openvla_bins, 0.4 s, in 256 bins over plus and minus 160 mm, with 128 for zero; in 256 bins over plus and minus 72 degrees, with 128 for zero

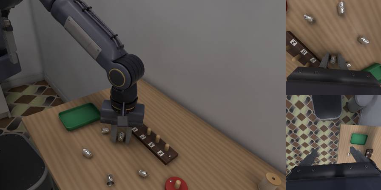R -330 -62 408, -11 82 57, 64 -37 67, 110. L -65 128 589, -11 82 56, -99 -12 -3, 28. Camera 460, 11 -82 -57

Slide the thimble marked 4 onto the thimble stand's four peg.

128 128 128 128 128 128 255 128 126 126 142 130 128 65
